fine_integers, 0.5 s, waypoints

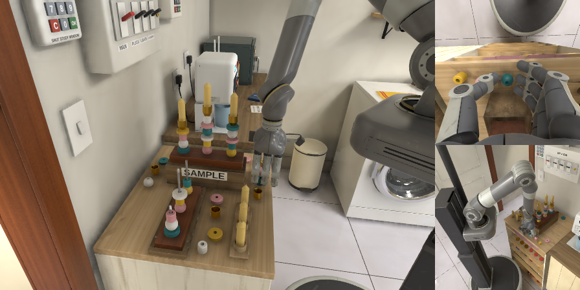R 399 110 44, 0 0 -100, -57 82 0, 33, tips 0 -29 176, 30 27 178, 0 27 178, -30 26 178. Base. Camera -44 728 564, 65 -59 -48, -66 -75 2
39922,11042,4406,9415,-29936,13,3269,0,-2922,17581,3034,2685,17794,0,2677,17793,-3034,2630,17780,0,0,0

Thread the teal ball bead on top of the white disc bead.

39938,11095,2447,9453,-29943,28,3224,0,-2888,17577,3034,2671,17760,0,2658,17803,-3034,2667,17791,-4,0,0
